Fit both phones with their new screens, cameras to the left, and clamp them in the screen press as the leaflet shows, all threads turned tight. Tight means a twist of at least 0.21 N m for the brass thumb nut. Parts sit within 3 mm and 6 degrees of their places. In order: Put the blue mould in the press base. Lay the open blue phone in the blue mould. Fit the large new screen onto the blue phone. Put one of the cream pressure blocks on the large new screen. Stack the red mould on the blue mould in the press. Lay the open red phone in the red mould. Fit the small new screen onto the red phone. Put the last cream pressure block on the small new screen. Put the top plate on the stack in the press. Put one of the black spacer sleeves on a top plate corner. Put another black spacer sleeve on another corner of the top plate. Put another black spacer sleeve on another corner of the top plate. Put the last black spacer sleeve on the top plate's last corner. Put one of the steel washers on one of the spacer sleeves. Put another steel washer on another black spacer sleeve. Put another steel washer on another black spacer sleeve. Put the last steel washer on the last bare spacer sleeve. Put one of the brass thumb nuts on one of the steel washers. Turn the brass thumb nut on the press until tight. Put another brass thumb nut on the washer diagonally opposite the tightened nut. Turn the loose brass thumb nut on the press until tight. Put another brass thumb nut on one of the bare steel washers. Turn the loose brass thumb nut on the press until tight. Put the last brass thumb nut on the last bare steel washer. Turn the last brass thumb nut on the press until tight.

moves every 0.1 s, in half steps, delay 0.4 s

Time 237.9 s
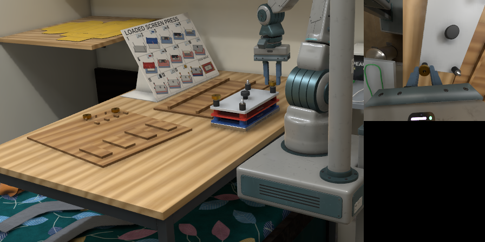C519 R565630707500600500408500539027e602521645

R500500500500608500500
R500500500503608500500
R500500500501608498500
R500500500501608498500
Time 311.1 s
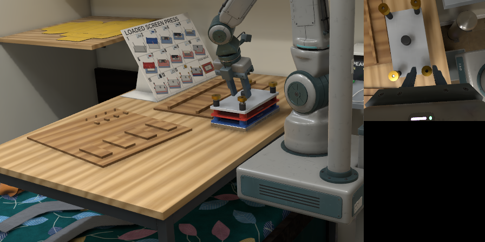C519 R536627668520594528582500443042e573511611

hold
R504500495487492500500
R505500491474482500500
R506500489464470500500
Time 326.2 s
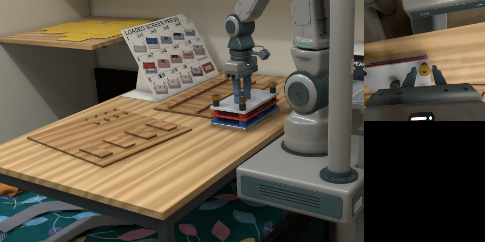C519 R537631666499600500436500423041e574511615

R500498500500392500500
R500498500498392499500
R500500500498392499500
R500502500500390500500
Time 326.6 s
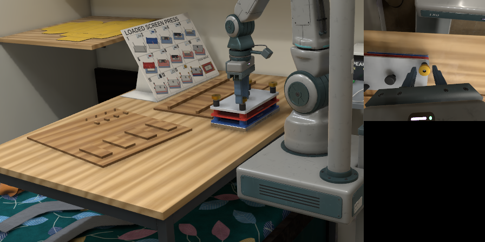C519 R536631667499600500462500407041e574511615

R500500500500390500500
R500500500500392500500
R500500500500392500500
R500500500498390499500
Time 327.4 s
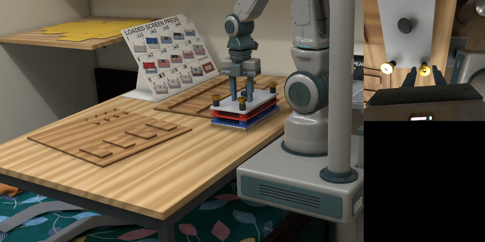C519 R536631667500600500592500461041e574511615

R500500500500390500500
R500500500500392500500
R500498500500392500500
R500500500498392499500
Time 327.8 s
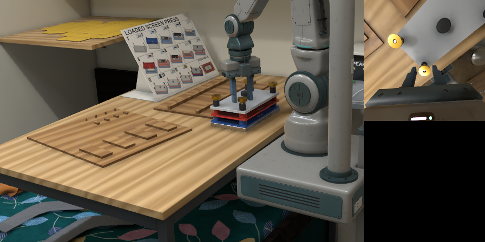C519 R536631666501600500592499538041e574511615

R500500500498390499500
R500500500500390500500
R500500500500392500500
R502500501500392500500
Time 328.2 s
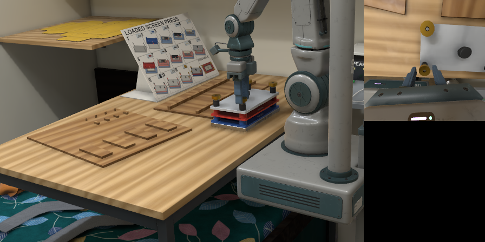C519 R536631666500600501538499592041e574511615

R500500500500390500500
R500500500500390500500
R500500500500392500500
R500500500500392500500
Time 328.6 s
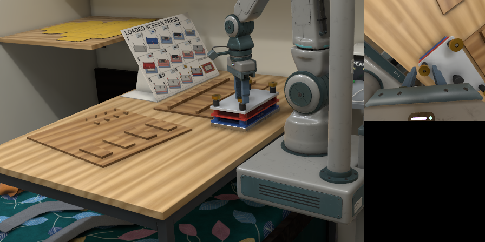C519 R536631666500600501462500592041e574511615

R500500500499398502500
R500500500500434500500
R499500502500474500500
R500500500
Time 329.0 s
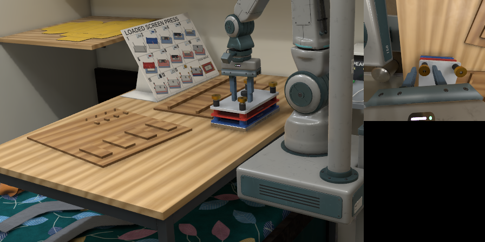C519 R536631667500600501404500529041e574511615

R502500501500502500460
hold
R500500500
hold
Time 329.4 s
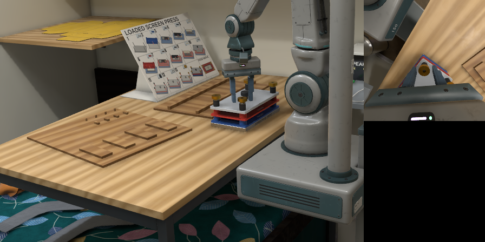C519 R536631667500600500401500490041e574511615

R500500500500506500500
R500500500500542500500
R500500500500584500500
R500500500500606500500
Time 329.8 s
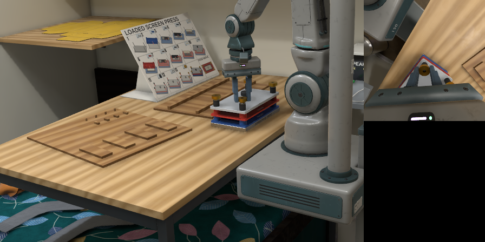C519 R536631667500600500400500491027e574511615

R500500500500608500500
R500500500500608500500
R500500500500610500500
R500500500500610500500
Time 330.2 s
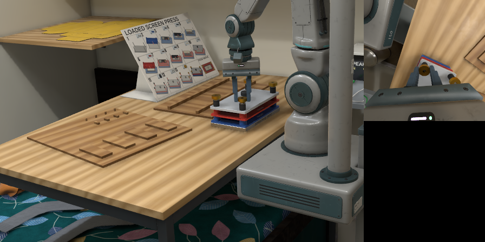C519 R536631667500600500402500520027e574511615

R500500500500608500500
R500500500500608500500
R500500500500610500500
R500500500501610498500
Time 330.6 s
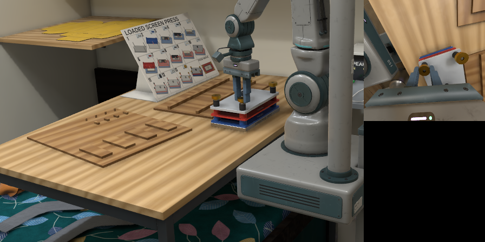C519 R536631667500600500445500583027e574511615

R500500500501608498500
R500500500500608500500
R500500500500610500500
R500500500500610500500
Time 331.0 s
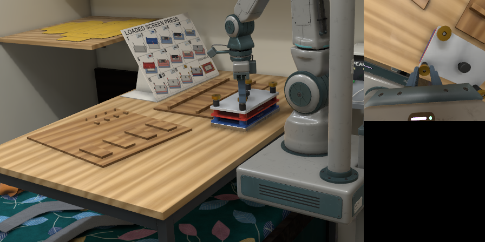C519 R536631667500600500530500595027e574511615

R500500500500610500500
R500500500500608500500
R500500500500608500500
R500500500500610500500
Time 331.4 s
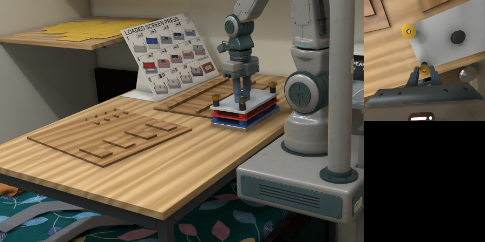C519 R536631667500600500583500555027e574511615

R500500500500610500500
R500500500500608500500
R500500500500608500500
R500500500500610500500
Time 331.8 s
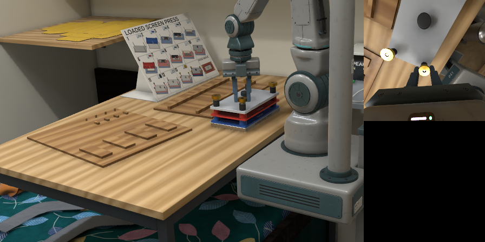C519 R536631667500600499596500471027e574511615

R500500500500610500500
R500500500500610500500
R500500500500608500500
R500500500500608500500
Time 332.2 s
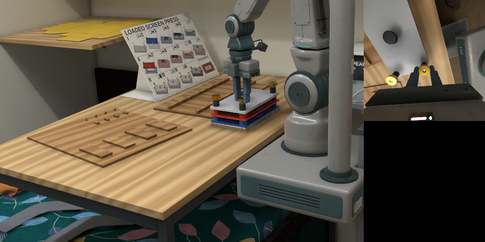C519 R536631667500600499555500417027e574511615

R500500500500602500500
R500500500500566500500
R500500500498526499500
hold
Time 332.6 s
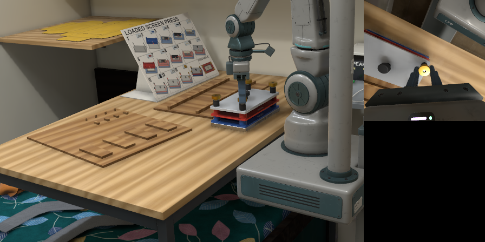C519 R536631667499600500480500402027e574511615

hold
R500500500500500500514
hold
hold
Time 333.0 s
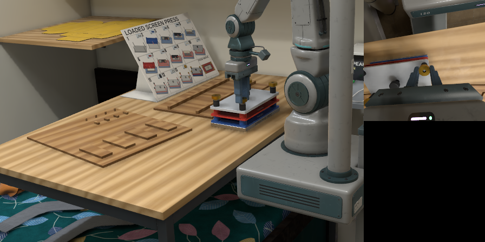C519 R536631667499600500436500423027e574511615

hold
hold
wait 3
R500500500500492500500
R500500500500456500500
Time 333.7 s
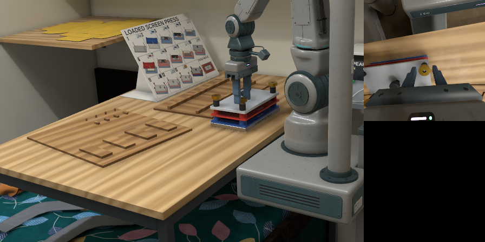C519 R536631667499600500436500423041e574511615

R500500500500418500500
R500500500500396500500
R500500500500392500500
R500500500500390500500
R500498500500390500500
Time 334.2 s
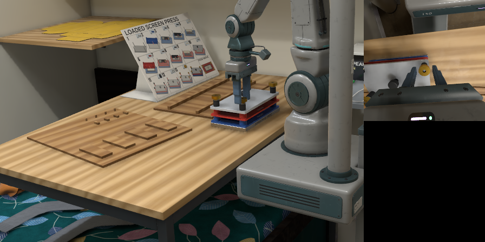C519 R536631667499600500446500416041e574511615

R500498500500390500500
R500500500500392500500
R500500500498392499500
R500500500498392499500
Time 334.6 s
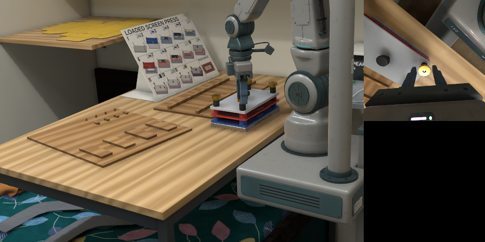C519 R536631667500600500519500402041e574511615

R500500500500390500500
R501500498500390500500
R501500498500392500500
R500500500500392500500
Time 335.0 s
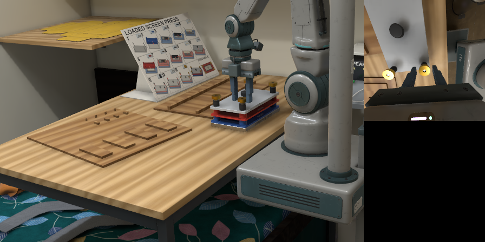C519 R536631667500600499588499453041e574511615

R500500503500392500500
R502500501500390500500
R500500500500390500500
R500500500500392500500
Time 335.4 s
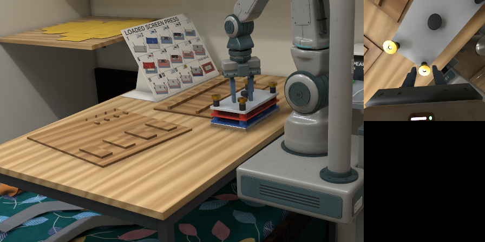C519 R536631666500600500598500519041e574511615

R500500500500392500500
R500500500500390500500
R500500500500390500500
R500500500500392500500
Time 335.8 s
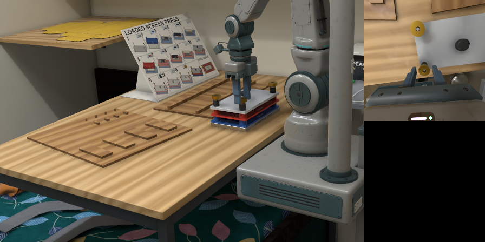C519 R536631666500600500547500588041e574511615

R500500500500392500500
R500500500500392500500
R500500500500390500500
R499500502500390500500
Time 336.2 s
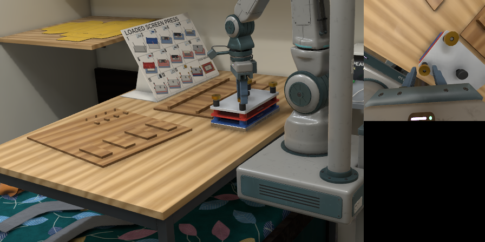C519 R536631666500600500480500598041e574511615

R499500502500392500500
R500500500500398500500
R500500500500434500500
hold
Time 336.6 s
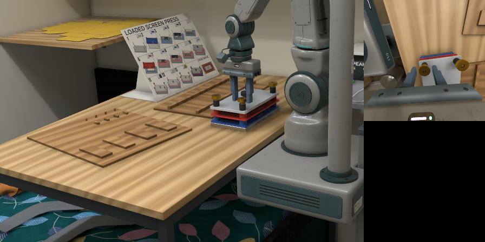C519 R536631666500600500417500556041e574511615

R500500500
R500500500500500500460
hold
hold
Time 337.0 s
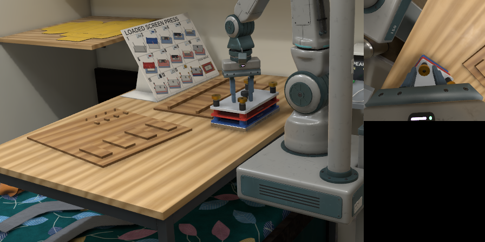C519 R536631667500600500400500492041e574511615

hold
R500500500500508500500
R500500500500544500500
R500500500500584500500
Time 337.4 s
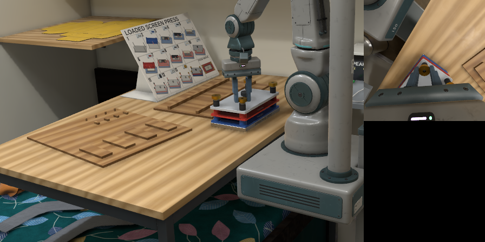C519 R536631667500600500400500490027e574511615

R500500500500604500500
R500500500500608500500
R500500500500610500500
R500500500501610498500
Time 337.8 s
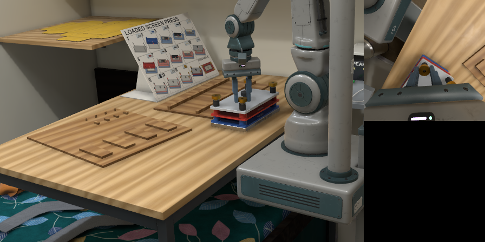C519 R536631667500600500400500502027e574511615

R500500500501608498500
R500500500500608500500
R500500500500610500500
R500500500500610500500
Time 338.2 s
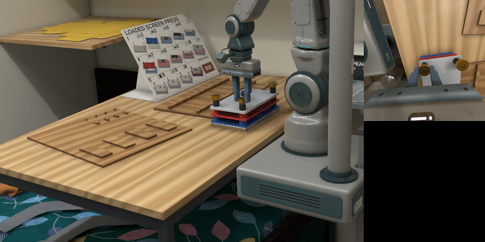C519 R536631667500600500430500571027e574511615

R500500500500608500500
R500500500500608500500
R500500500501610498500
R500500500501610498500
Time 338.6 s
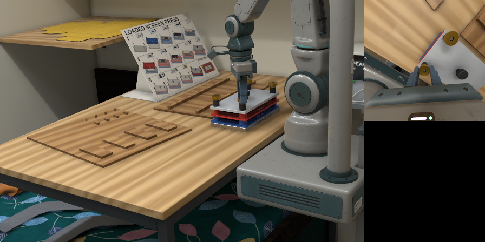C519 R536631667500600500501500600027e574511615

R500500500500608500500
R500500500500608500500
R500500500501610498500
R500500500501610498500
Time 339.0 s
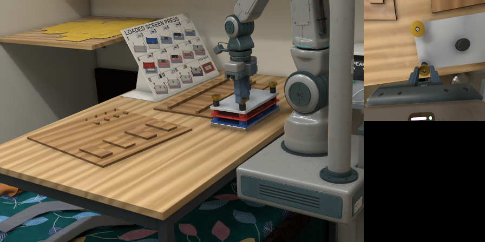C519 R536631667500600500571500570027e574511615

R500500500500610500500
R500500500500608500500
R500500500500608500500
R500500500500610500500
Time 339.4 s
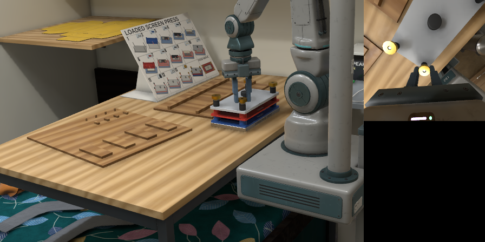C519 R536631666500600500599500490027e574511615

R500500500500610500500
R500500500500610500500
R500500500500608500500
R500500500500608500500
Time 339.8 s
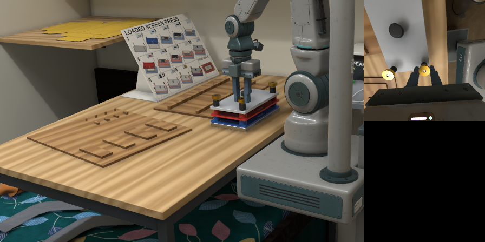C519 R536631667500600499571500429027e574511615

R500500500500610500500
R500500500500602500500
R500500500500566500500
hold
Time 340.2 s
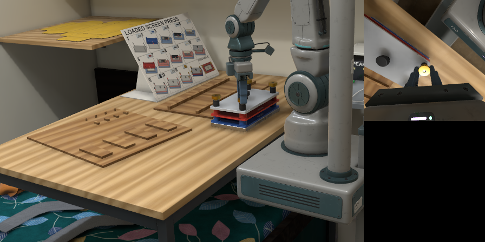C519 R536631667499600500500500400027e574511615

hold
hold
R500500500500500500514
hold
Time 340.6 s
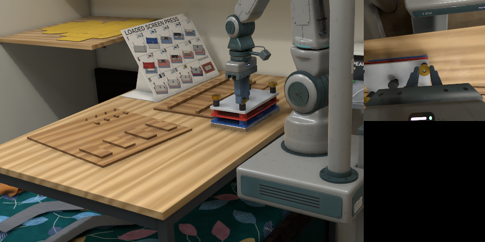C519 R536631667499600500437500423027e574511615

hold
hold
R500500500500476500500
R500500500500434500500
